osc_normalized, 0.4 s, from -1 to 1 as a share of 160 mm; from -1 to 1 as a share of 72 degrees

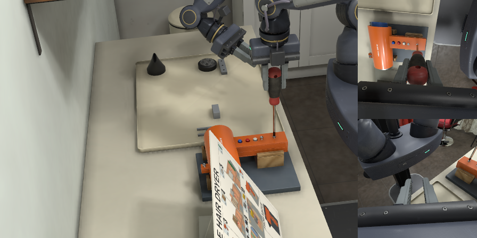R 370 -149 939, -72 54 -44, 60 80 0, 22. L 367 102 1015, 0 -1 -100, -100 1 0, 31. Base. Camera 617 1322 1810, -1 -81 -58, -99 7 -9

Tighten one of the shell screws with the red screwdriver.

[0.000, 0.000, 0.000, 0.000, 0.000, 0.000, 0.60, -0.002, -0.002, -0.019, 0.002, -0.005, -0.451, 1.00, 0.000, 0.000, 0.000]
